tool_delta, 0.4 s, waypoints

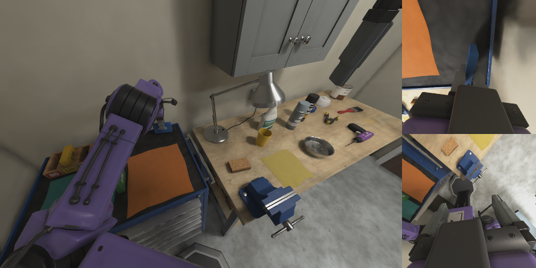R 262 80 193, 0 100 0, 97 0 -26, 94. L -216 494 559, 0 100 0, -15 0 99, 18. Base. Head 15 45. Camera 1524, 0 71 71, 100 0 0

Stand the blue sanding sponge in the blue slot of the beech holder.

R499500500500500500500 L533488430499502516482 B500500500 E499500
